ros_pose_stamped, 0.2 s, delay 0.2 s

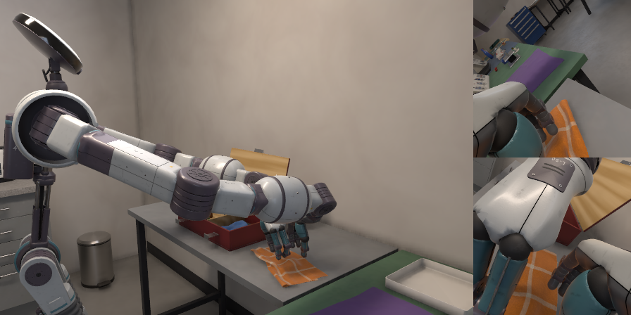R 753 -415 905, 5 5 -100, 20 98 6, 54, tips 21 21 153, 30 95 155, 6 95 154. L 662 -404 910, 15 -4 -99, 12 99 -2, 41, tips 21 -27 153, 30 -89 154, 5 -89 154. Base. Camera -75 -1516 1493, 46 87 -18, 88 -47 -3
right_pose: {position: {x: 0.7529, y: -0.4148, z: 0.9054}, orientation: {x: 0.102, y: 0.994, z: 0.028, w: 0.022}}
right_gripper: {position: 0.0541}
right_thumb: {thumb_x: 0.0214, thumb_y: 0.0209, thumb_z: 0.1532}
right_index: {index_x: 0.0299, index_y: 0.0954, index_z: 0.1546}
right_middle: {middle_x: 0.0061, middle_y: 0.0955, middle_z: 0.1544}
left_pose: {position: {x: 0.6620, y: -0.4041, z: 0.9096}, orientation: {x: 0.061, y: 0.995, z: -0.014, w: 0.075}}
left_gripper: {position: 0.0412}
left_thumb: {thumb_x: 0.0210, thumb_y: -0.0272, thumb_z: 0.1531}
left_index: {index_x: 0.0302, index_y: -0.0887, index_z: 0.1544}
left_middle: {middle_x: 0.0055, middle_y: -0.0890, middle_z: 0.1545}
base: {forward: 0.0000, left: 0.0000, turn_left: 0.000}

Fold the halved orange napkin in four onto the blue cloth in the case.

right_pose: {position: {x: 0.7506, y: -0.3877, z: 0.8814}, orientation: {x: 0.052, y: 0.999, z: 0.003, w: -0.007}}
right_gripper: {position: 0.0649}
right_thumb: {thumb_x: 0.0214, thumb_y: 0.0159, thumb_z: 0.1532}
right_index: {index_x: 0.0299, index_y: 0.1006, index_z: 0.1546}
right_middle: {middle_x: 0.0060, middle_y: 0.1007, middle_z: 0.1544}
left_pose: {position: {x: 0.6629, y: -0.3770, z: 0.8877}, orientation: {x: 0.051, y: 0.999, z: 0.003, w: 0.003}}
left_gripper: {position: 0.0617}
left_thumb: {thumb_x: 0.0209, thumb_y: -0.0155, thumb_z: 0.1531}
left_index: {index_x: 0.0302, index_y: -0.1000, index_z: 0.1544}
left_middle: {middle_x: 0.0055, middle_y: -0.1005, middle_z: 0.1545}
base: {forward: 0.0002, left: 0.0001, turn_left: 0.000}
